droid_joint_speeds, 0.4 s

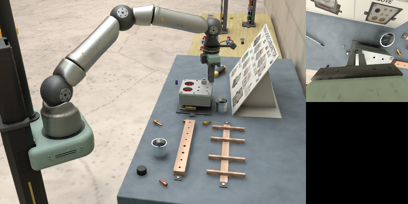R joints -21 54 -52 67 41 76 173, 679 -60 100, 0 -1 -100, -35 -94 0, 9. Torso joints 477. Base. Camera -150 -1234 746, 37 80 -47, 90 -44 -4

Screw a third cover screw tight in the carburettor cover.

[0.00, 0.00, 0.00, 0.00, 0.00, 0.00, 0.02, 0.78, 0.000, 0.000, 0.000, 0.000]
